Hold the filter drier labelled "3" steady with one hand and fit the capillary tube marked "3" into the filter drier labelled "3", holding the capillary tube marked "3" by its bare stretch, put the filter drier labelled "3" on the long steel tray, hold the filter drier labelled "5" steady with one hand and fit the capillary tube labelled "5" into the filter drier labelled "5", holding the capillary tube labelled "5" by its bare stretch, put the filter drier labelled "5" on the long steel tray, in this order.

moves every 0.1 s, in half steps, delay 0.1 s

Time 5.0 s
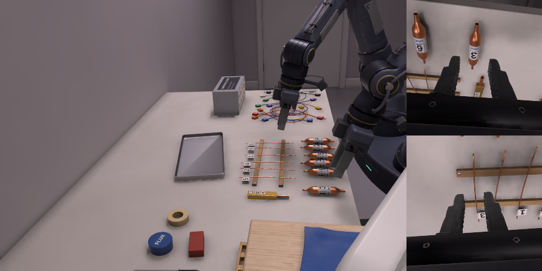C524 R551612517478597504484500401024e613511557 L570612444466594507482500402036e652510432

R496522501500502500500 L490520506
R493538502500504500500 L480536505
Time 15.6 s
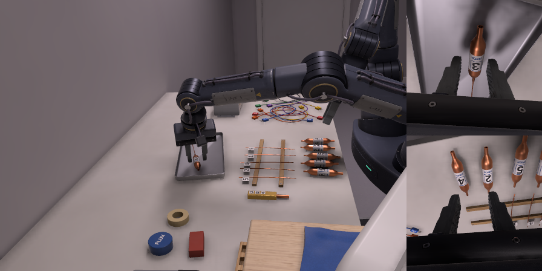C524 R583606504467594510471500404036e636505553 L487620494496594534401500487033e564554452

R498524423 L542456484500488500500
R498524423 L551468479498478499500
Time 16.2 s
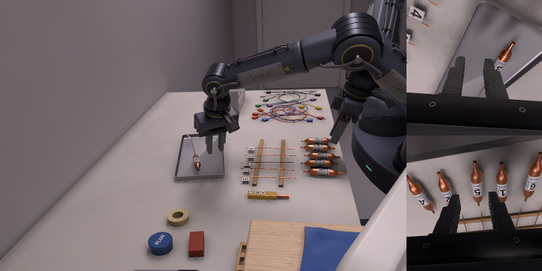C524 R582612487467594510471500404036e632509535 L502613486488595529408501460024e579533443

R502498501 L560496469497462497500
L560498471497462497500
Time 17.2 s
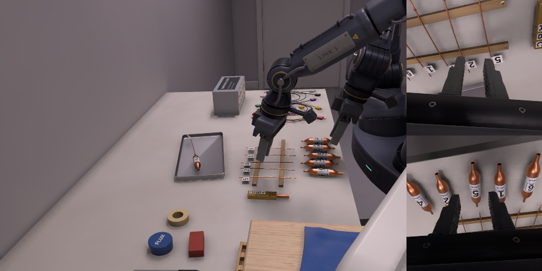C524 R582612487467594510471500404036e632509535 L534612469478597512457501410024e609513440

L560498471497462497500
L553498473497468497500
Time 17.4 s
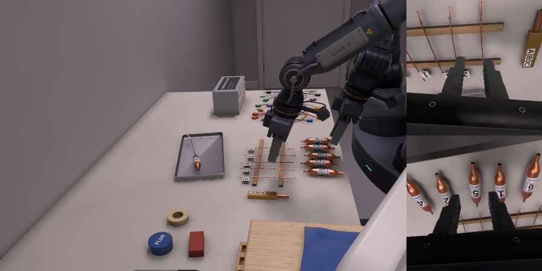C524 R582612487467594510471500404036e632509535 L540612466477597508470501405024e614511439

L541498480499476498500
L526498488499484498500
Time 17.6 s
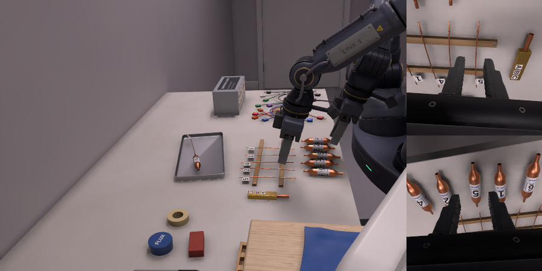C524 R582612487467594510471500404036e632509535 L544612464477597505479501402024e618510439

L514500495
hold
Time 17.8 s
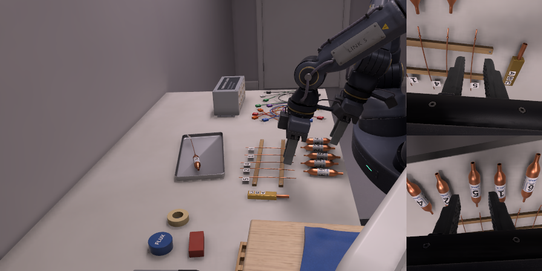C524 R582612487467594510471500404036e632509535 L546612463478597504482500402024e619510438

L502498501
hold
L499498502
R495508503 L497504503
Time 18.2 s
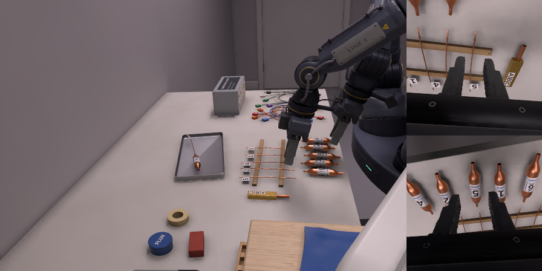C524 R582612487467594510471500404036e632509535 L546612463478597504482500402024e619510438

R488518505 L490512506
R477534508 L479524507500502500500
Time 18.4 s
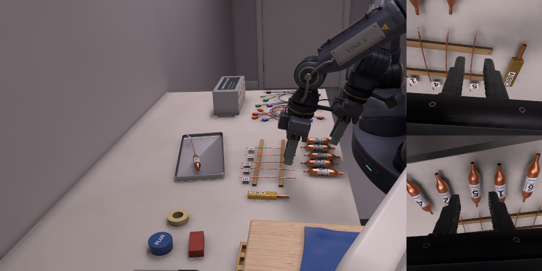C524 R581613487467594510471500404036e631510534 L545613463478597504482500402024e617510439

R471544509 L471532509
R475546510 L471538509500502500500
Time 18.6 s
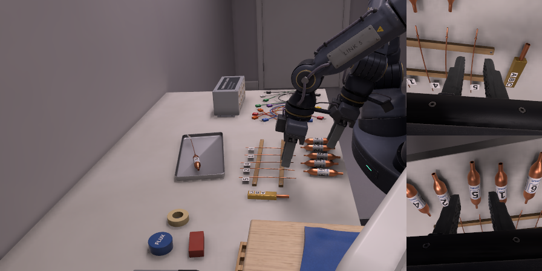C524 R579617488467594510471500404036e629511531 L543616464478598504481500402024e613512441

R484540506 L475538508499502502500
R493526504 L484532504499502502500
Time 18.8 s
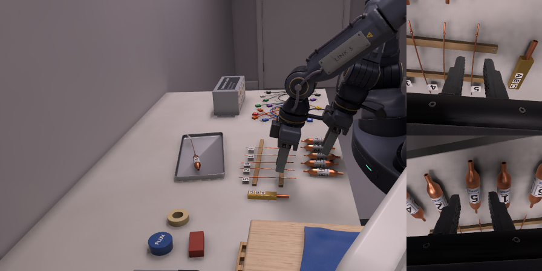C524 R576622489467594510471500404036e627513528 L539620465479598504481500402024e608513442

R497516503500500500464 L491526502
L498518501
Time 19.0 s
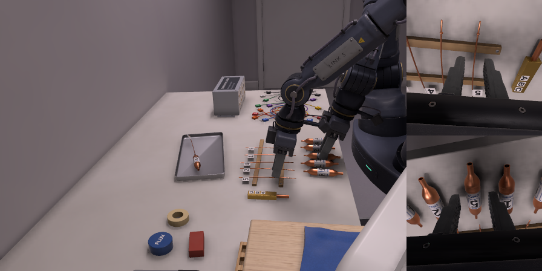C524 R575624489467594510471500404036e626513527 L538623465478597504480500402024e605514443

R502502501 L499510502
L501504502
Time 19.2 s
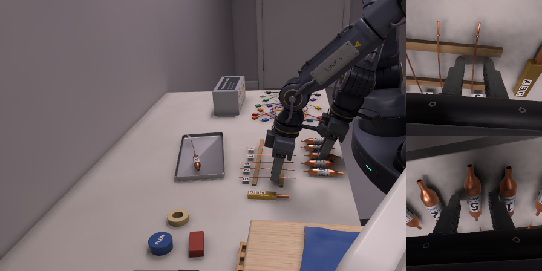C524 R575625489467594510471500404035e626513527 L537625465478597504480500402024e604514444

hold
hold
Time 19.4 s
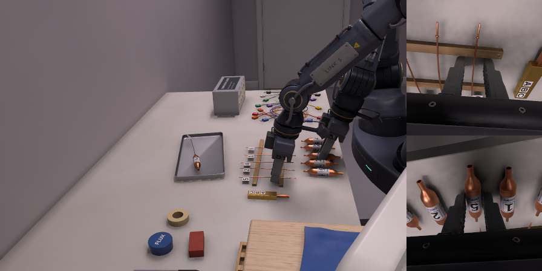C524 R575625489467594510471500404018e626513527 L537626465478597504480500402024e604515444

L502498501500500500476
hold
hold
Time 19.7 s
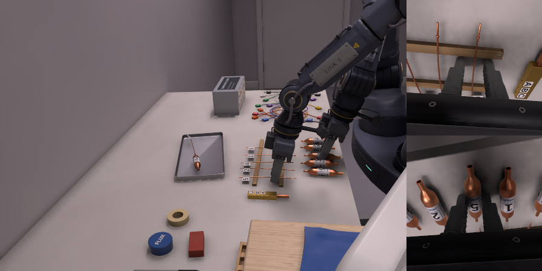C524 R575625489467594510471500404017e626513527 L537626465478597504480500402024e604515444

hold
hold
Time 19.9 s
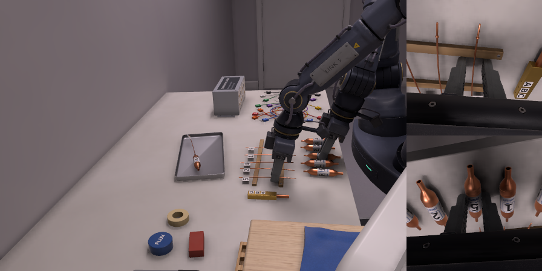C524 R575625489467594510471500404017e626513527 L537626465478597505480500402005e604515444

hold
hold
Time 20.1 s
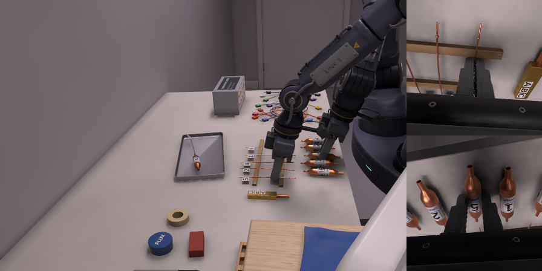C524 R575625489467594510471500404017e626513527 L537626465478597505480500402001e604515444

hold
R501490502 L501488502
R501478502 L501478502
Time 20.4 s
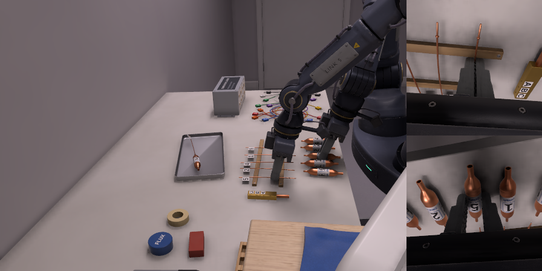C524 R575625489467594510471500404017e626513527 L537625465478597504480500402001e604514443

R497466503498496499500 L499466504502496501500
R489462503496490499500 L495462505506490502500
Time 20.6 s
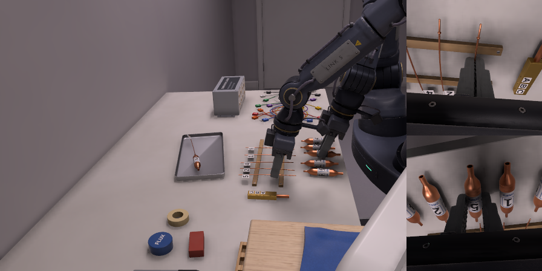C524 R575621489468594509472500404017e626512530 L537622465478597505481501402001e606514443

R477466508492482498500 L489466509509482505500
R468472512490474497500 L484470512511474505500
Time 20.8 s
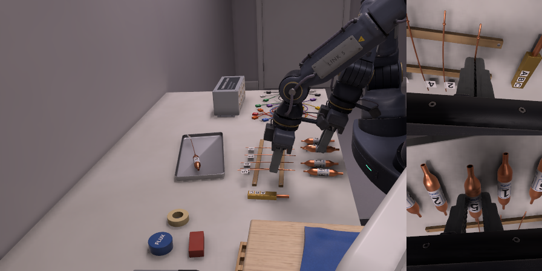C524 R573618489468595505478498403017e625511535 L536618466476597507487504401001e608513442

R465480515488468497500 L482478514513470506500
R463484515486466496500 L481482516517468505500
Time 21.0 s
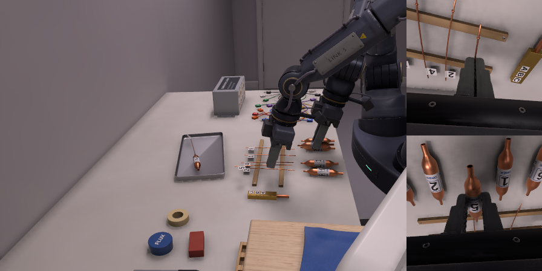C524 R569616491469595498489494401017e622510541 L534616467474596508498508400001e609513443

R461486514485464496500 L481486516517466507500
R461486514485464494500 L480484513517466507500
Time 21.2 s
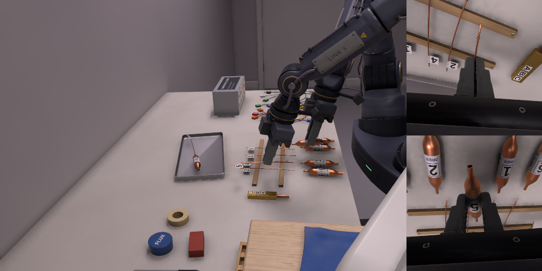C524 R565614492471595489501489401017e618510548 L532615469471595511509514401001e609512443

R460484516486464496500 L481484516517466507500
R461484514486466496500 L479484515517466507500
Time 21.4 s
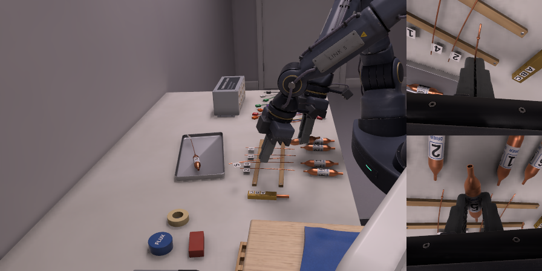C524 R560613494475595481514484402017e614510554 L530613470467594513521521404001e609512443

R463484515486464496500 L479484515517466507500
R463486515487464494500 L480484513517466505500
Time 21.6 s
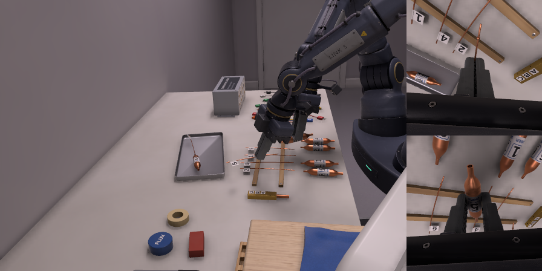C524 R556611495479594473526479406017e610512560 L527612472463592514532527409001e610512445

R462484517485464496500 L482484514517466507500
R460484516485464496500 L482484514517466507500
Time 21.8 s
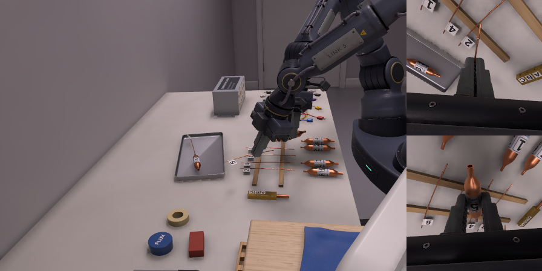C524 R552610497485593466537474411017e606514566 L525610473460590515543533416001e610512446

R465484515486464496500 L482484514517468507500
R465486515486464496500 L480484513517466507500
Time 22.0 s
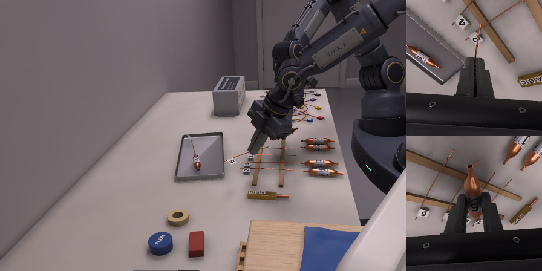C524 R548608498491591460548469418017e601517571 L523608474456588516551539424001e610511447

R465484515486464496500 L480484511515466506500
R464484517486464496500 L480484513515468506500
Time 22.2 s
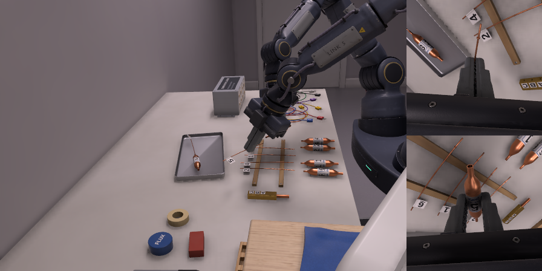C524 R544607500498589455557464426017e597521575 L521607476452587515560544433001e610511450

R467484516486468496500 L482486512515470506500
R471486515488472497500 L488486513514472504500
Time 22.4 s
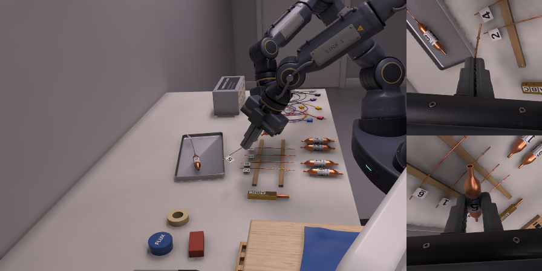C524 R540605502505587451565460436017e593525578 L518606477449585514566549443001e610511452

R478490511490478497500 L496488515510480503500
R486494506494486498500 L504492518507488504500
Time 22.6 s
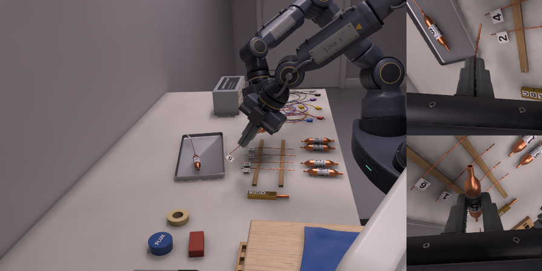C524 R538604503510585448570457443017e590528579 L518605478447584513570552450001e611510455

L512496518
R500498500500498500500 L514498516
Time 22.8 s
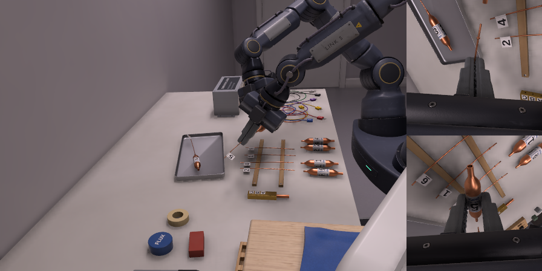C524 R537604503512584448571456445017e588529580 L519604480446583513570553453001e612510456

L511498513
L508500508
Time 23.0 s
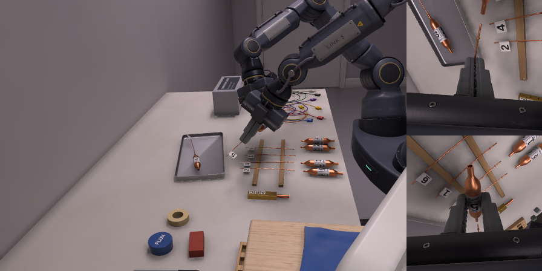C524 R537604503512584448572456446017e588529580 L520604482446583513570553452001e613509457

R502498501
hold
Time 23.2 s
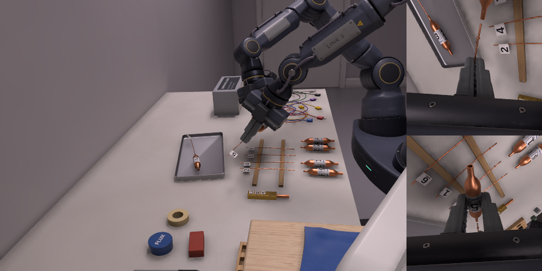C524 R537604503512585448571456446017e588529580 L520604482446583513570553452001e613509457

L502498501
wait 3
R502498499
hold
R501498498
hold
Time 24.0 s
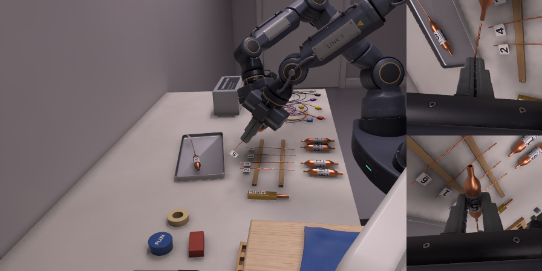C524 R537604503512585448571456445017e588529579 L520604482446583513570553452001e613509457

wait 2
L502500501
L503500503
L505500504
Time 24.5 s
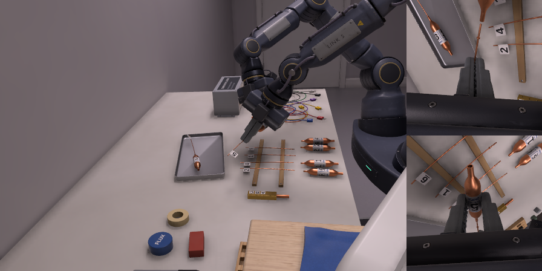C524 R537604503512585448571456445017e588529579 L520604482446583513570553452001e613509457

L505498505
L505498505
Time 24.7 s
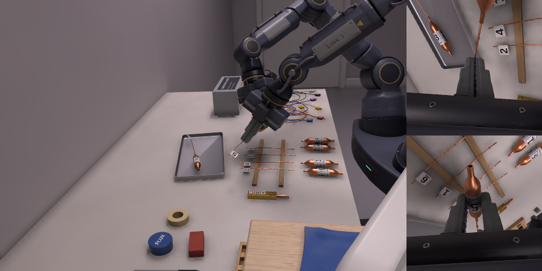C524 R537604503512585448571456445017e588529579 L520605483446583513570553452001e613509458

L505500504
hold
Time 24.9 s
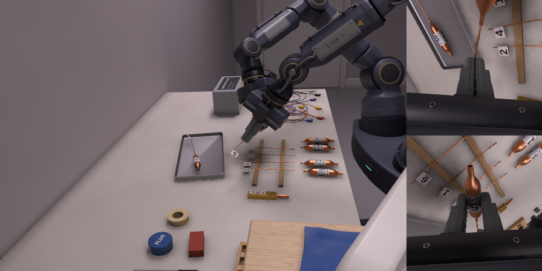C524 R537604503512585448571456445017e588529579 L521604483446583513570553452001e613509458

hold
L502498501
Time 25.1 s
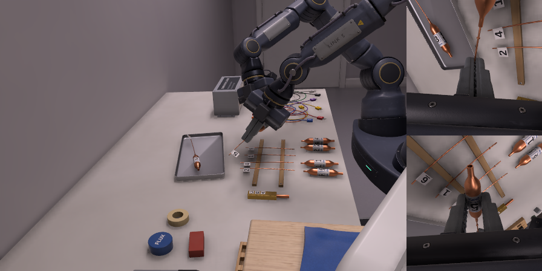C524 R537604503512585448571456445017e588529579 L521605484446583513570553452001e613509458

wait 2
L503498503
L505498505
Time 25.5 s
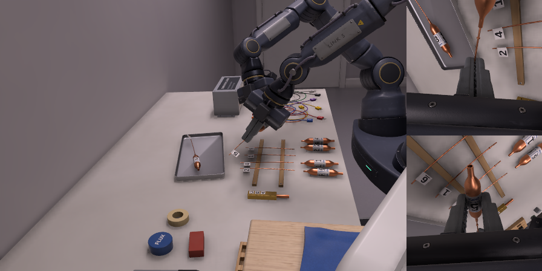C524 R537604503512585448571456445017e588529579 L521604484446583513570553452001e614509458

L507500506
L508500508
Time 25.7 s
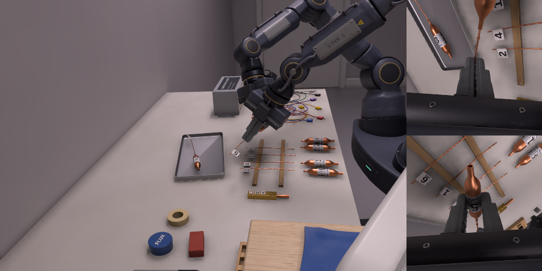C524 R537604503512585448571456445017e588529579 L522605484446583513570553452001e614509458

L510498509
L509498511
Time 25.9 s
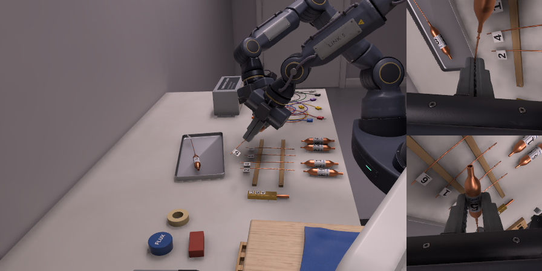C524 R537604503512585448571456445017e588529579 L522605485446583513570553452001e614509459

L508498510
L506498508
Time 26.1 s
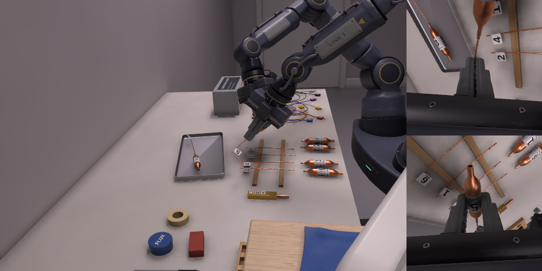C524 R537604503512585448571456445017e588529579 L523605486446583513570553452001e615509460

hold
hold
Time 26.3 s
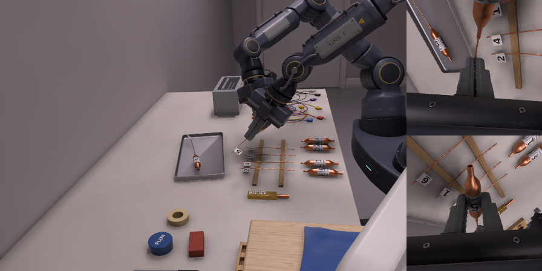C524 R537604503513585448571456445017e588529579 L523605486446583513570553452001e615509460

L503498503501500498523
hold
hold
